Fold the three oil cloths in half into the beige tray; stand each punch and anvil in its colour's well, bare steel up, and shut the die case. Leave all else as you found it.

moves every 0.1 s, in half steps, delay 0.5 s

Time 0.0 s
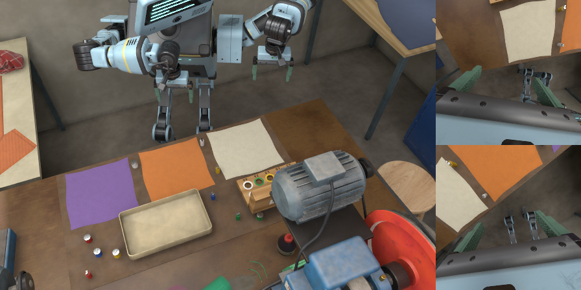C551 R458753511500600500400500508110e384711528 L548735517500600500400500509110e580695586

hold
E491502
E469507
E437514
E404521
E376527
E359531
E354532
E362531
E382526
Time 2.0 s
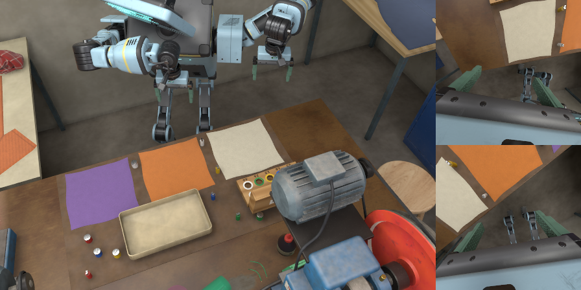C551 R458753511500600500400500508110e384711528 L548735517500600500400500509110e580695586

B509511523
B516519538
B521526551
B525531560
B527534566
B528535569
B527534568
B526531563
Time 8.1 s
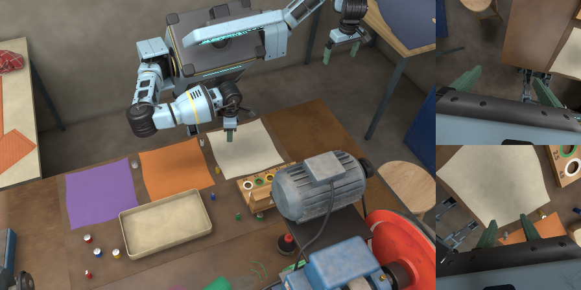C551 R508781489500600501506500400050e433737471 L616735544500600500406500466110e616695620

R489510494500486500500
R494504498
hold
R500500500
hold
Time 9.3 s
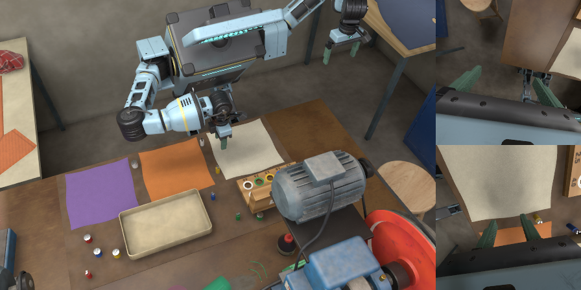C551 R501787486500600500535500406050e426740471 L616735544500600500406500466110e616695620

L505516527498508510500e507526526
L503518531500512513500e512532526
L503520533501514515500e514538525
L499524532499516515500e516542525
L495528530498520516500e517546523
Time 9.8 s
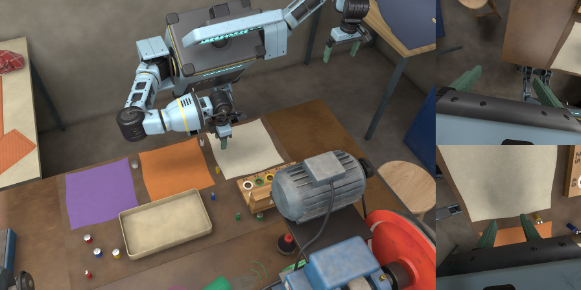C551 R501787486500600500535500406050e426741471 L617737549495600500405496469110e617699624

L493532530497524518500e518552520
L490534528497526518500
L485534524497530520500
L480534518495534519500
L485542494488532515500e527568491
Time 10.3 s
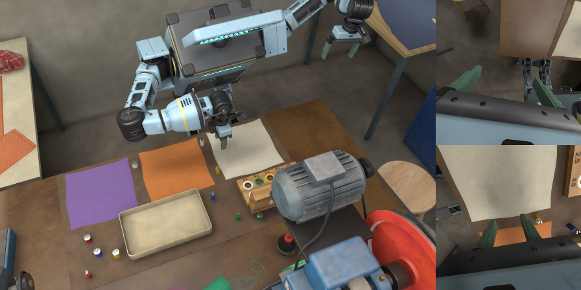C551 R501787486500600500535500406050e426741471 L617743557482598500403482483110e621710631

L492550463479528509500e535584475
L494554436475528505500e538588454
L487550420473530503500e535578440
L475542412472532500500e529570428
L464536408473532498500e526562418
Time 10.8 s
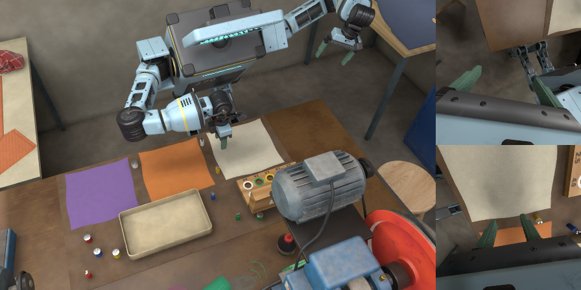C551 R501787486500600500535500406050e426741471 L614752562466594502407466511110e627727633

L448536410481530499500e520550411
L435540416490526503500e513538402
L427538422497524503500e507530400
L421534426498526499500e500518396
L414530432498526495500e493508393
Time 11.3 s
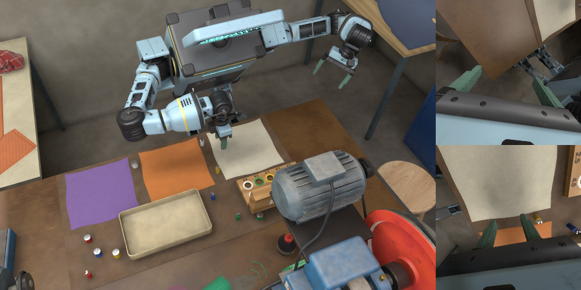C551 R501787486500600500535500406050e426740471 L608765541462592490416470545110e636747616

L413526440499526491500e487498397
L415524447498526489500e480490399
L417522454497526486500e477482406
L421520460497526486500e471476410
L429518467497524484500e470470421
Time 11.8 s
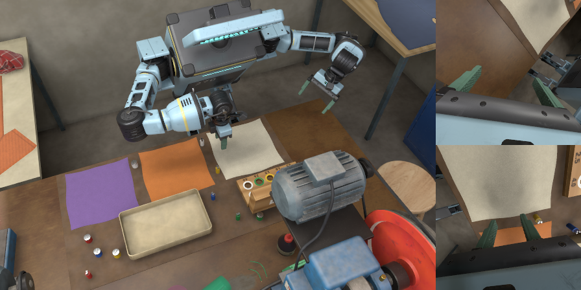C551 R501787486500600500535500406050e426741471 L588774520460592495430473566110e637754588

L435518474496522482500e467464428
L442518478496520482500e465466434
L449516483496518482500e466468443
L456516486496516482500e466470449
L464512489495516483500e467464458
